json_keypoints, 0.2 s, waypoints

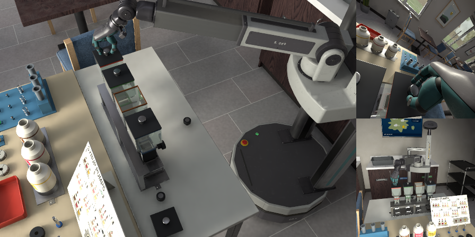R 913 -174 387, 0 -5 -100, 99 -16 1, 31, tips 15 24 122, 24 71 123, 6 71 123, -8 31 77, -18 31 69. Base. Camera 777 912 1322, -9 -59 -80, -99 15 -1
{"arm": {"points": [913.1, -168.2, 507.1, 888.1, -169.5, 387.0, 938.6, -177.9, 387.5], "thumb": [15.2, 24.5, 122.4], "index": [23.9, 70.5, 123.2], "middle": [5.8, 70.9, 123.2], "ring": [-8.2, 31.2, 77.3], "little": [-17.8, 31.2, 68.8]}, "base": [0.0, 0.0, 0.000]}

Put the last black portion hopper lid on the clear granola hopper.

{"arm": {"points": [905.7, -148.8, 541.1, 877.8, -149.6, 421.0, 934.0, -159.0, 421.5], "thumb": [15.1, 20.7, 122.4], "index": [23.9, 74.5, 123.2], "middle": [5.8, 74.4, 123.2], "ring": [-8.2, 30.9, 76.5], "little": [-17.7, 32.0, 70.3]}, "base": [-0.2, 0.4, 0.000]}
